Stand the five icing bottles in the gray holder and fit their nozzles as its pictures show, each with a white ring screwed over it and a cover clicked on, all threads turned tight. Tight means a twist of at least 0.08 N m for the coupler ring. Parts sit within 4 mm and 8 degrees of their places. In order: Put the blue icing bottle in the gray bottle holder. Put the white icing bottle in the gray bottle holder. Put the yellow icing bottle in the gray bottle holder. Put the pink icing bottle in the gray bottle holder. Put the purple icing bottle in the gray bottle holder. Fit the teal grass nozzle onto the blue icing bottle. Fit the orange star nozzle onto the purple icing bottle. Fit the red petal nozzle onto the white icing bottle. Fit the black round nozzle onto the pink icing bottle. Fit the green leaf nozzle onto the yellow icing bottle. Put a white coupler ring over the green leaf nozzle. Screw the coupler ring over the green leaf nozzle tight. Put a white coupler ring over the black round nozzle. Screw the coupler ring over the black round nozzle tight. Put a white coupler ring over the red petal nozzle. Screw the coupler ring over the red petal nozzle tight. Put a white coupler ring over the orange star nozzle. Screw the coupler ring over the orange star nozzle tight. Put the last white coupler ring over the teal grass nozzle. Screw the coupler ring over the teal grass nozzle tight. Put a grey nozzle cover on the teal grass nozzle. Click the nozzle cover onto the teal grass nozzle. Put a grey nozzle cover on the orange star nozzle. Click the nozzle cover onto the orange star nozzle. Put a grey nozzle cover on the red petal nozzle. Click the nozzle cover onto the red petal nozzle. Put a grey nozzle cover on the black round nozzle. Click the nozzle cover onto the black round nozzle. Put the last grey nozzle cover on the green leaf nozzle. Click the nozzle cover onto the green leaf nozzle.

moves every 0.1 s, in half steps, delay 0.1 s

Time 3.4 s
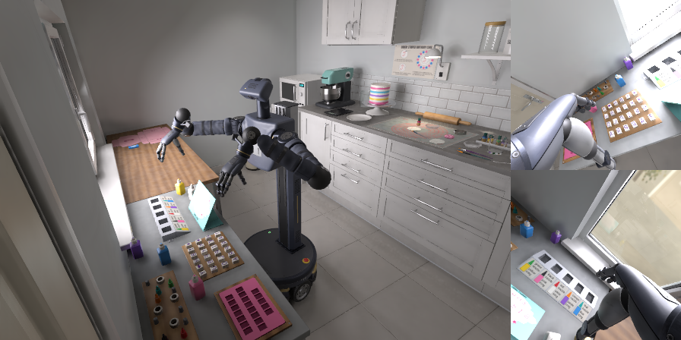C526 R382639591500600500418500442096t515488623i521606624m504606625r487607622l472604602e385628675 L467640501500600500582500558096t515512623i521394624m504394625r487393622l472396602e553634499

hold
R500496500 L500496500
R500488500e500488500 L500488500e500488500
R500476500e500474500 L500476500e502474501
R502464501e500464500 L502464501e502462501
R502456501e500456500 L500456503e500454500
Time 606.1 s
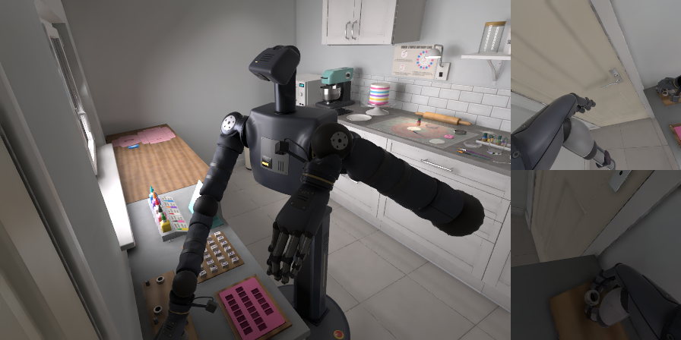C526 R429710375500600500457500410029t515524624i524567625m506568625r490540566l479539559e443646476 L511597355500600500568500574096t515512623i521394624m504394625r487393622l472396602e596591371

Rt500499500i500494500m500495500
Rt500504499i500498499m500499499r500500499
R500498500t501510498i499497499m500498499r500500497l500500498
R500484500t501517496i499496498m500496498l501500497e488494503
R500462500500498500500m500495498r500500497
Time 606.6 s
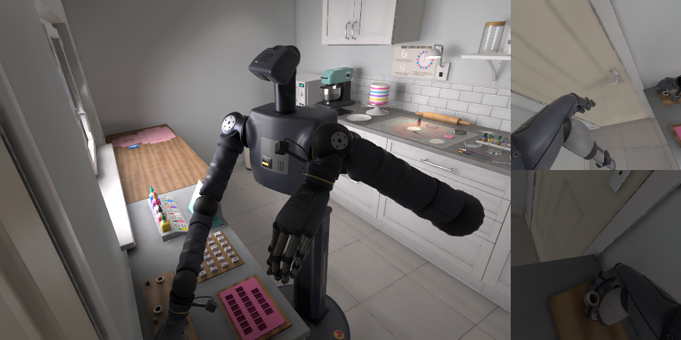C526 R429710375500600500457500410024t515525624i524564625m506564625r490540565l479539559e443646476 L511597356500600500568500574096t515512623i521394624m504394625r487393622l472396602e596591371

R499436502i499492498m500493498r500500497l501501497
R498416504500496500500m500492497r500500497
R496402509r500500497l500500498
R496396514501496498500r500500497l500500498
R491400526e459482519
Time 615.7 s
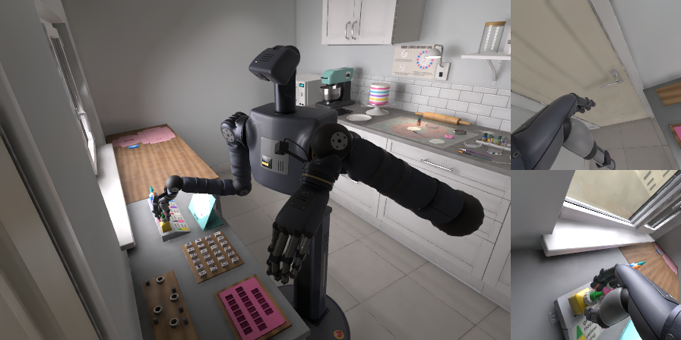C526 R378690529500600501407500536036t515521625i524572626m506572625r490541564l478540556e473663549 L511597356500600500568500574096t515512623i521394624m504394625r487393622l472396602e596591371

R498498499497390501500l500500502
R497498501498392499500
R496498505498398499500e441402594
R496498505498400499500l501499501e432418562
R495498502498400499500
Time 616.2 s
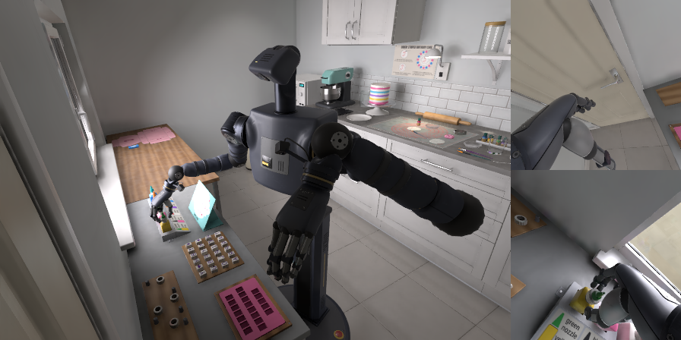C526 R379690529500600501421501439036t515521624i524572626m506572625r490541566l478540559e466640582 L511597356500600500568500574096t515512623i521394624m504394625r487393622l472396602e596591371

R496496500498402499500
R496494500497434501500
R496496500497474501500
hold
hold
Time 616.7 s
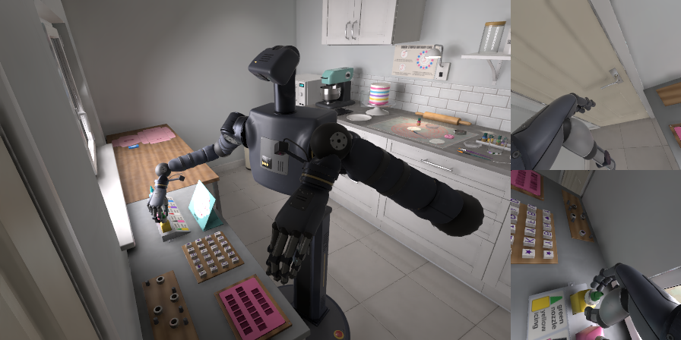C526 R378690529500600500477500403036t515521624i524572626m506572625r490540566l479539560e451630586 L511597355500600500568500574096t515512623i521394624m504394625r487393622l472396602e596591371

R500500500500502500500t500503500i500497500m500497500
R498500499500504500500t500505500i500495500m500495500
Rt500505500i500495500m500495500
R500500500500504500500t500505500i500495500m500495500
R500500500500510500500t500504499i500498499m500498499
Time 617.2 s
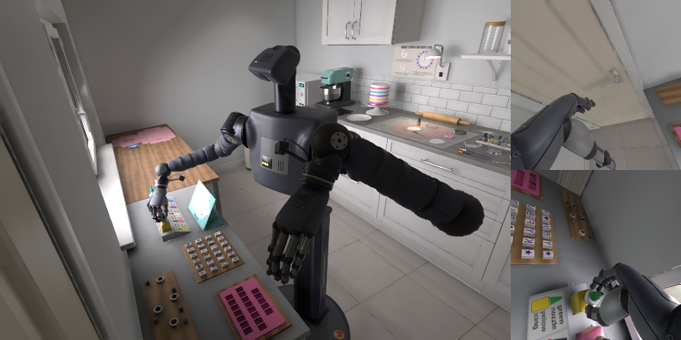C526 R378690529500600500476500403027t515525624i524568626m506568626r490540566l479539560e451630586 L511597356500600500568500574096t515512623i521394624m504394625r487393622l472396602e596591371

R500500500500522500500t501515496i499493498m500493497r500500498l500501498
R500502500500550500500t503526491i498488496m500488495r500500497l500500497
R500500500500580500500t503526490i498487496m500488495e560526498
R502500501500592500500t503525491i498486496m500488495r500500497l501500497
R501500498500596500500t503524492r500500497e564566458
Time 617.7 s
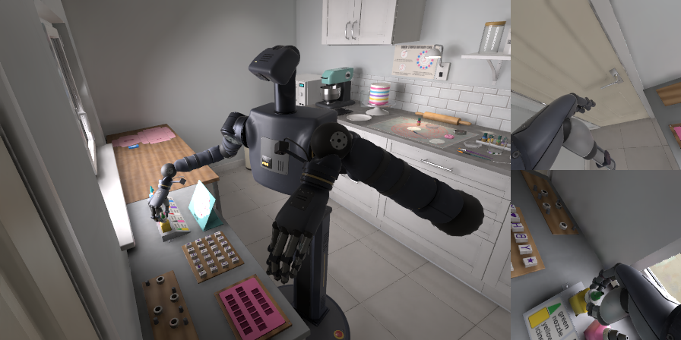C526 R378690529500600500442500419021t515529624i524566625m506566625r490540563l479539557e459633586 L511597356500600500568500574096t515512623i521394624m504394625r487393622l472396602e596591371

R499500497500600500500t503522492i498487496l501501498
R498500499502604501500t503521493i498489497m499489496r500500497l500500498
R498500499502608501500t504518494i498491497m499491497l500500498
R498500499500610500500t503516496i498492498m499492498r500500497l500500498
R498500499500610500500t503514496m500493498l500501498
